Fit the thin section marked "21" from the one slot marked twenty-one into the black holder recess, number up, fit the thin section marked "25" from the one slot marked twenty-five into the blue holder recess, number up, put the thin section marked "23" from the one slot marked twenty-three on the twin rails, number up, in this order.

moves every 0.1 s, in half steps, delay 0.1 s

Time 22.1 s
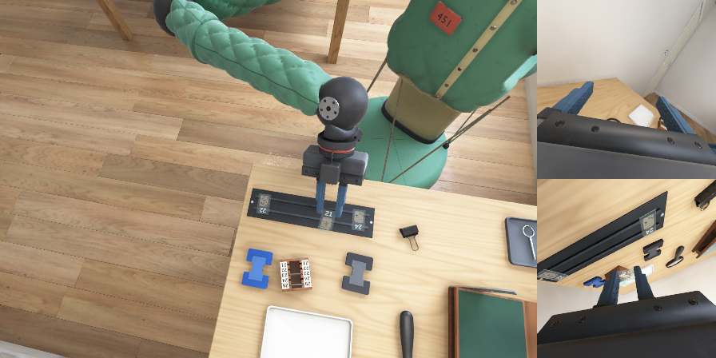C570 R523653286495574433594481472026e438636409 L584608204410507458457482588110e755608263

R516538521518488518500
R507528511513488515500
R503518508511492511500
R500508504507496507500
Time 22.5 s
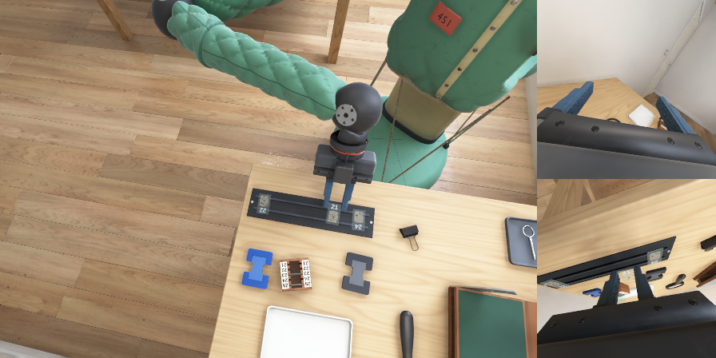C570 R527662290490581442598497479026e439634405 L584608204410507458457482588110e755609262

R500500502
hold
hold
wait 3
R502504504
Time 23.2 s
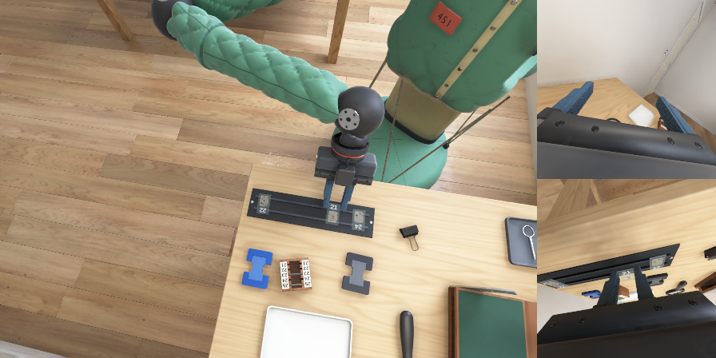C570 R527663290489582444598500481026e439633403 L584608204410507458457482588110e755608263

R503508506
R502510504
R500508502
R500506502
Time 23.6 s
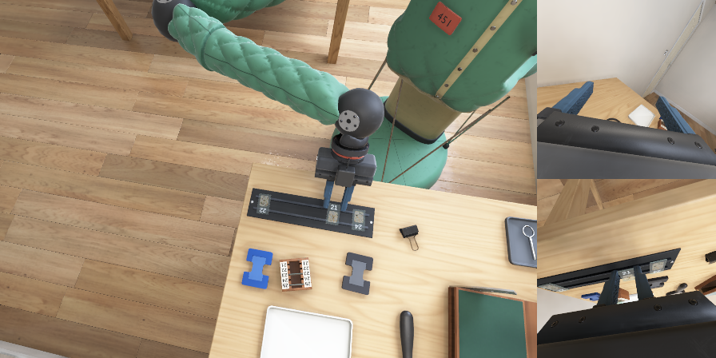C570 R527665291489582444598500481026e439634404 L584608204410507458457482588110e755609263

hold
hold
R500498502
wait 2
R500498504500498498510
R500498504500498498507
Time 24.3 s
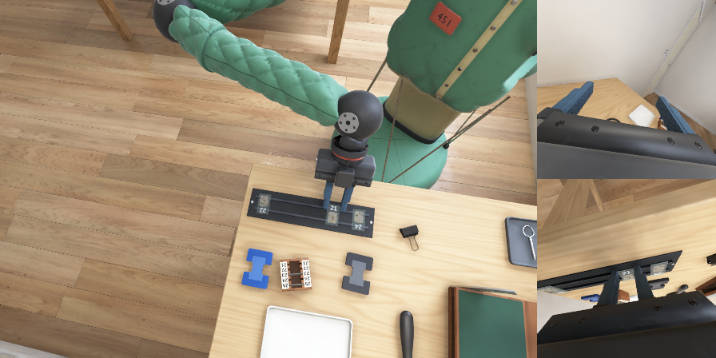C570 R527666291489582444598500481026e439635404 L584608204410507458457482588110e755608263

R500496502500500500500
hold
hold
R500492500508500499500
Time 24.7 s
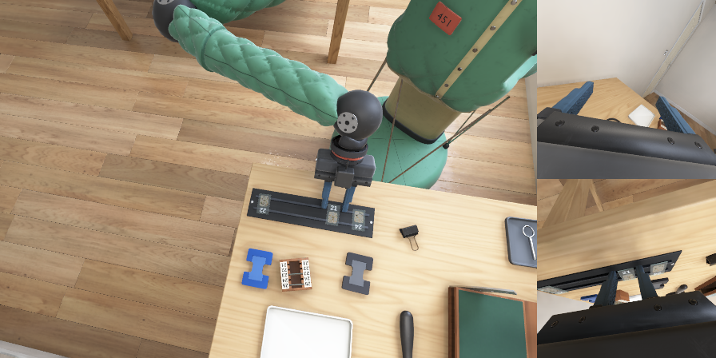C570 R527666291489582444598500481033e439635404 L584608204410507458457482588110e755608263

R498488498518500496500
R497490492522500496500
R497494488524500496500
R497500486524500496500
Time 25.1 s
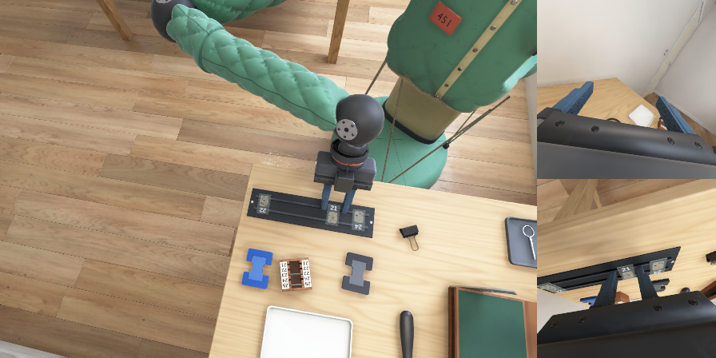C570 R527665290491588453598500481033e440631400 L584608204410507458457482588110e755609263

R499502488522500494500
R497504492522500496500
R498506496522500496500
hold
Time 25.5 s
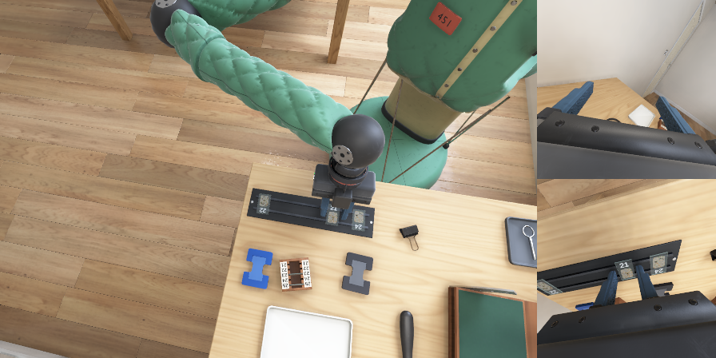C570 R527666287494595469598500482033e442629393 L584608204410507458457482588110e755609262

R500500502504500500500
hold
R500498504500500500488
hold
